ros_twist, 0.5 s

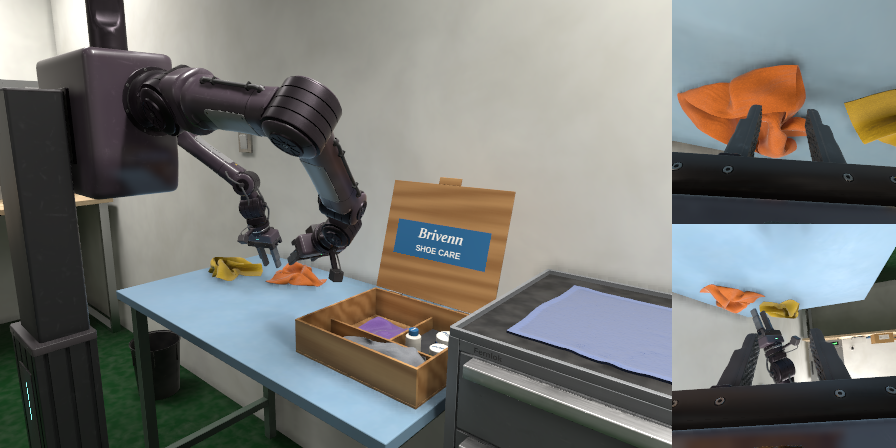R 385 -205 199, 21 82 -53, -97 25 0, 49. L 580 164 68, 34 1 -94, -17 98 -5, 42. Base. Camera -363 -1035 523, 71 68 -21, 69 -72 0

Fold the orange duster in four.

right_twist: {linear: {x: 0.000, y: 0.000, z: 0.000}, angular: {x: 0.00, y: 0.00, z: 0.00}}
right_gripper: {position: 0.049}
left_twist: {linear: {x: 0.027, y: -0.002, z: -0.054}, angular: {x: 0.21, y: 0.09, z: 0.26}}
left_gripper: {position: 0.046}
cmd_vel: {linear: {x: 0.000, y: 0.000}, angular: {z: 0.000}}
